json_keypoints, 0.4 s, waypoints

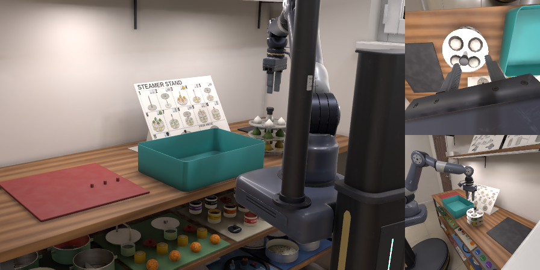R 569 -252 261, 1 0 -100, -47 88 0, 50. Base. Camera -854 835 543, 85 -47 -26, -48 -88 3
{"arm": {"points": [567.4, -252.3, 381.0, 585.1, -282.9, 261.1, 552.2, -220.9, 260.9]}, "base": [0.0, 0.0, 0.000]}

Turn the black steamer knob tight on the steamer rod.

{"arm": {"points": [554.4, -245.7, 393.4, 571.5, -276.0, 273.3, 538.6, -214.0, 273.5]}, "base": [0.0, 0.1, 0.000]}
